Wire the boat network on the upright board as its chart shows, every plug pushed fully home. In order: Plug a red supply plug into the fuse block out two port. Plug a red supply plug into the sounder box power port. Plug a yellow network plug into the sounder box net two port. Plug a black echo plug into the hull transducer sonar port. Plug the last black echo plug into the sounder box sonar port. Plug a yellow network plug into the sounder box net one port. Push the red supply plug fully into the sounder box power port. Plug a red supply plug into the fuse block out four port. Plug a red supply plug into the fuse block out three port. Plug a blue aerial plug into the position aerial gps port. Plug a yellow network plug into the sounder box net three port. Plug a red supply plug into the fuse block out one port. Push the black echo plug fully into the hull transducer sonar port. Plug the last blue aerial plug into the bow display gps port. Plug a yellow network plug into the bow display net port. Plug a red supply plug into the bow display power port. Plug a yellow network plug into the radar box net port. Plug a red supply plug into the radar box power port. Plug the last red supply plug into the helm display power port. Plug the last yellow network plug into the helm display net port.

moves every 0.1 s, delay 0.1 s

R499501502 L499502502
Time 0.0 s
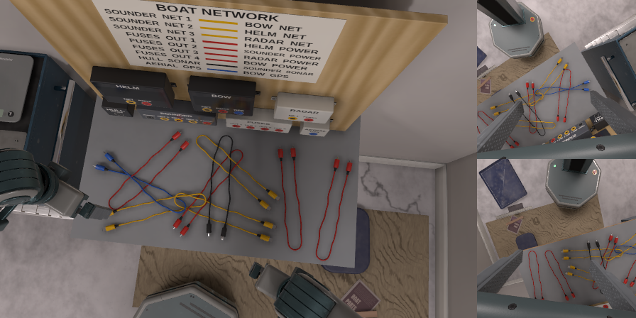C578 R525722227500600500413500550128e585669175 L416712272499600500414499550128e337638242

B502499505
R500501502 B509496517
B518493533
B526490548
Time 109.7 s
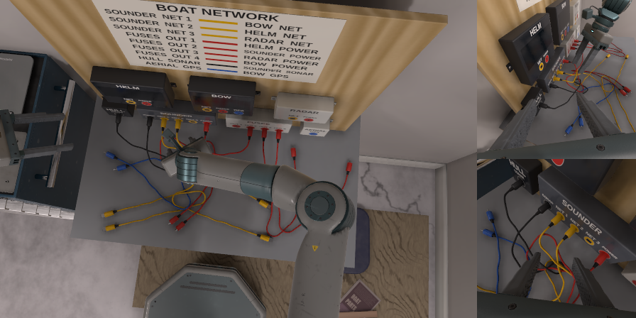C578 R454791321475588540584500554061e545698269 L387753321576559529535500406077e311701228

R416507501503475503500
R417510500504475504505e447512502
R418517500504476505500e448518498
R422523499505478506504e448524496
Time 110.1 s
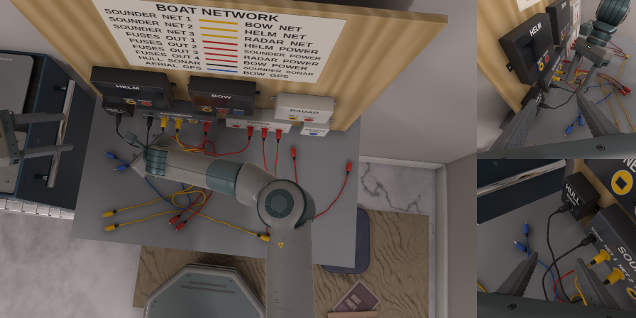C578 R427793320462586533566500575071e527703271 L387753321576559529535500406077e311701228

R426528500505480507500
R439527501504484506500
R455522502503488505500
R472514503502493503500
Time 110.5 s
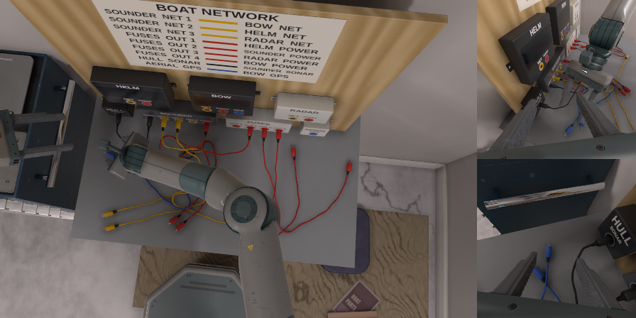C578 R404801319450582528549500587075e510715269 L387753321576559529535500406077e311702228

R486508503502496502500
hold
hold
R498503502
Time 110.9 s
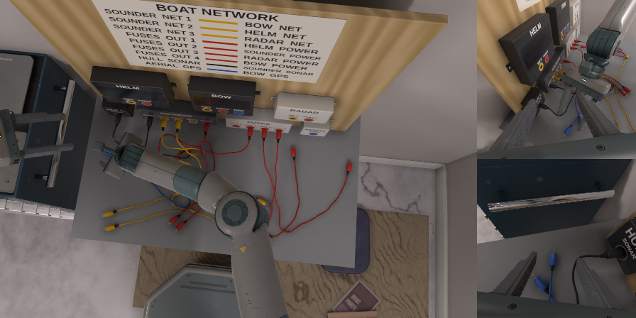C578 R399803319448581527545499589076e504720267 L387753321576559529535500406077e311702228

hold
R499502502
R500495501
R501488500499499500472
R501486499
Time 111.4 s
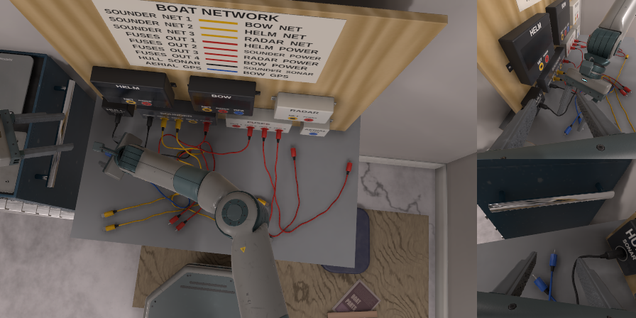C578 R399802319447581527545499589076e504720267 L387753321576559529535500406077e311702228

R500488499499500500460
R499493500499500500460
R498497501499500500460
hold
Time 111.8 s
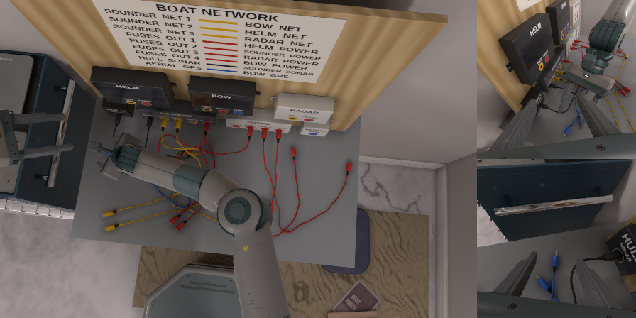C578 R399798318448581527545499589068e506716268 L387753321576559529535500406077e310702228

R499501502500500500481
hold
hold
hold
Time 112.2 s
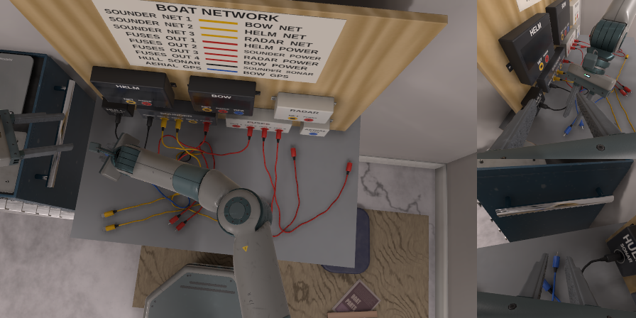C578 R399798317448581527545499589033e506716268 L387753321576559529535500406077e311702228

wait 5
R500501503
hold
hold
hold
R498503506501504502503
R496505508502508505500
R494511510504514508500
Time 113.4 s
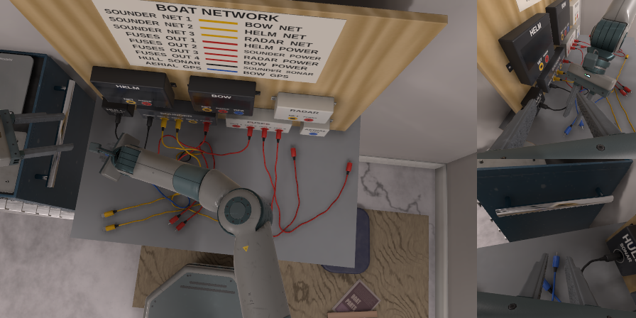C578 R399798317447581527545499589036e506716268 L387753321576559529535500406077e311702228

R493517510506518510500
R494526510506517509500
R495534509505513508500
R497539507503508505500e497537488
